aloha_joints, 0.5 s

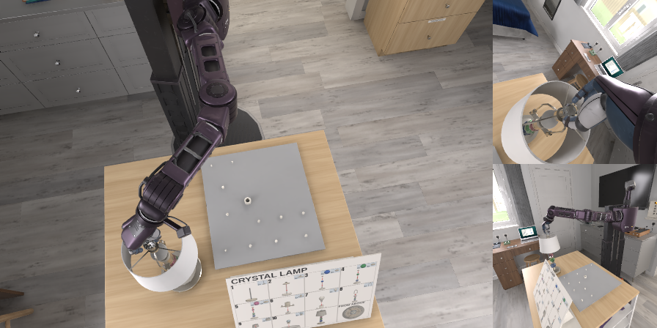R joints 112 62 65 46 -111 -69 30, 51 -772 416, 1 1 -100, -76 -65 -1, 18, tips 12 18 104, 13 61 105, 6 36 59, -8 33 52, -18 33 47. Torso joints 723. Base. Camera 324 -924 1248, -8 42 -91, 99 12 -3
[1.948, 1.083, 1.130, 0.804, -1.935, -1.205, 0.529, 0.22, 0.012, 0.018, 0.104, 0.013, 0.061, 0.105, 0.006, 0.036, 0.059, -0.008, 0.033, 0.052, -0.018, 0.033, 0.047, 0.723, 0.000, 0.000, 0.000]

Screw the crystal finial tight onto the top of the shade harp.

[2.546, 1.048, 1.102, 0.989, -1.657, -1.050, -0.941, 0.18, 0.012, 0.022, 0.104, 0.013, 0.056, 0.105, 0.006, 0.037, 0.061, -0.009, 0.033, 0.055, -0.018, 0.032, 0.049, 0.723, 0.000, 0.000, 0.000]
